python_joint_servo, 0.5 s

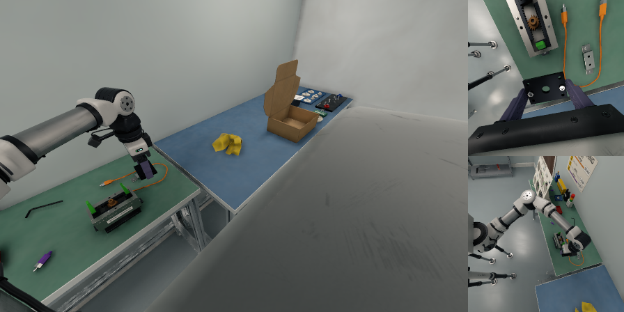R joints -28 111 87 94 69 91 -148, 722 -193 142, 0 1 -100, 99 -16 0, 74. Torso joints 586. Base. Camera 226 -65 538, 50 -59 -64, -76 -65 0
arm.servo_j([-0.484, 1.936, 1.525, 1.648, 1.204, 1.594, -2.584])
arm.gripper.move(0.074)
torso.move(0.586)
base.move(0.000, 0.000, 0.000)

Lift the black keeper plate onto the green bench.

arm.servo_j([-0.298, 1.856, 1.616, 1.618, 1.290, 1.515, -2.637])
arm.gripper.move(0.064)
